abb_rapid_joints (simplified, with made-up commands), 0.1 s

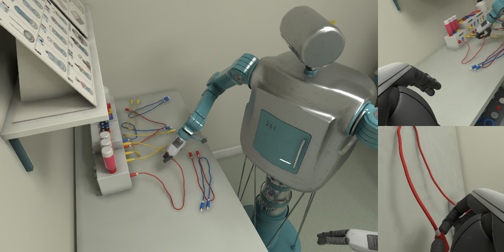R joints -27 46 -1 127 -1 -54 17, 343 -397 57, 14 -44 -89, 97 24 4, 3, tips 18 34 106, 18 58 108, 7 45 62. L joints 85 103 -95 122 133 -53 -48, 292 327 250, -18 -34 -92, -64 75 -15, 96, tips 15 12 123, 21 -106 124, 4 -106 125. Torso joints 373. Base. Camera 854 321 978, -51 -57 -64, -74 67 0
T_ROB_R: MoveAbsJ [-27.2,45.9,-1.4,126.7,-0.8,-54.0,17.2], v10, fine, tool0;
T_ROB_R: g_MoveTo 2.8;
T_ROB_R: Set_thumb [17.5,33.8,106.1];
T_ROB_R: Set_index [18.5,58.0,107.6];
T_ROB_R: Set_middle [6.8,45.1,62.4];
T_ROB_L: MoveAbsJ [85.3,103.4,-95.5,121.7,133.4,-53.1,-47.8], v10, fine, tool0;
T_ROB_L: g_MoveTo 96.0;
T_ROB_L: Set_thumb [15.2,12.0,123.1];
T_ROB_L: Set_index [21.2,-105.7,124.2];
T_ROB_L: Set_middle [4.1,-106.2,125.3];
Set_torso [373.3];
Set_base [0.0,0.0,0.0];

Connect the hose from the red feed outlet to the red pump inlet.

T_ROB_R: MoveAbsJ [-31.7,57.8,1.5,123.8,10.5,-39.5,13.6], v500, fine, tool0;
T_ROB_R: g_MoveTo 0.0;
T_ROB_R: Set_thumb [18.5,43.8,101.1];
T_ROB_R: Set_index [20.4,48.0,101.6];
T_ROB_R: Set_middle [6.8,45.1,62.3];
T_ROB_L: MoveAbsJ [85.3,103.4,-95.5,121.7,133.3,-53.2,-47.8], v10, fine, tool0;
Set_base [0.2,0.0,0.0];
